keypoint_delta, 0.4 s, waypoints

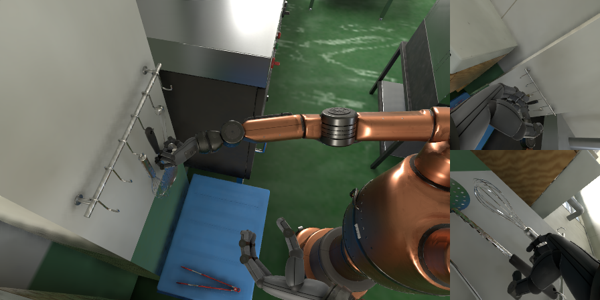R -193 717 404, -93 14 35, -36 -8 -93, 28, tips 13 12 91, 13 67 91, 6 37 62, -9 33 56. L 57 428 101, -27 -9 96, 83 -53 18, 46, tips 12 -10 104, 18 -68 105, 3 -68 105, -11 -69 102. Camera 2175, 0 87 49, 100 0 0

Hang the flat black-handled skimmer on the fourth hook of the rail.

R608500479501498504498497496t500500500i500501500m500500499r500500500 L500500500496502499504498501t500500500i500500499m500500500
